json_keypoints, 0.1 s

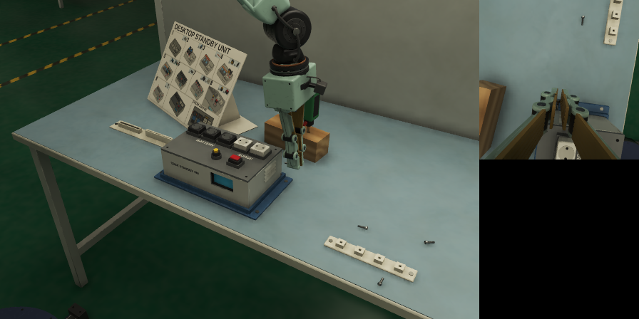R 670 -670 107, 0 -11 -99, -100 -1 0, 8. Base. Camera -196 -1096 759, 68 47 -56, 56 -83 -2
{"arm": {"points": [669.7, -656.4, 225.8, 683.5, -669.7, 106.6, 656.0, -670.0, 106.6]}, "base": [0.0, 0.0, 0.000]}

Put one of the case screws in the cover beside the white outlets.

{"arm": {"points": [685.7, -644.4, 226.7, 698.9, -658.6, 107.6, 673.7, -658.9, 107.5]}, "base": [0.0, 0.1, 0.000]}
